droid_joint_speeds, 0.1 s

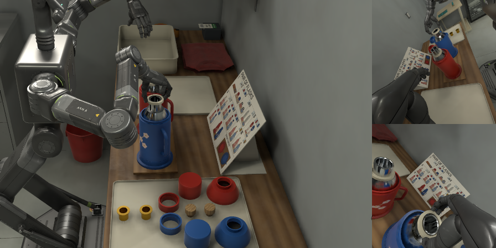R joints 91 41 -66 128 69 -92 62, 398 -87 311, 2 1 -100, 94 34 2, 59, tips 15 8 124, 23 82 125, 6 82 125, -10 42 56, -22 42 51. L joints 147 89 -115 101 126 -94 -42, 325 406 370, 0 0 -100, -42 91 0, 96, tips 15 30 112, 21 -123 113, 4 -123 114, -12 -124 110, -29 -119 90. Torso joints 318. Base. Camera 341 -1527 1181, 10 82 -57, 99 -10 4

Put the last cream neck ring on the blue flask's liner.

[-0.21, 0.04, -0.13, 0.09, -0.27, 0.12, 0.05, 0.54, -0.013, 0.003, -0.007, 0.000, 0.000, 0.000, 0.000, 0.000, 0.000, 0.004, 0.011, -0.006, 0.000, 0.000, 0.000, 0.00, 0.00, 0.00, 0.00, 0.00, 0.00, 0.00, 0.00, 0.000, 0.000, 0.000, 0.000, 0.000, 0.000, 0.000, 0.000, 0.000, 0.000, 0.000, 0.000, 0.000, 0.000, 0.000, 0.000, 0.000, 0.000, 0.00]
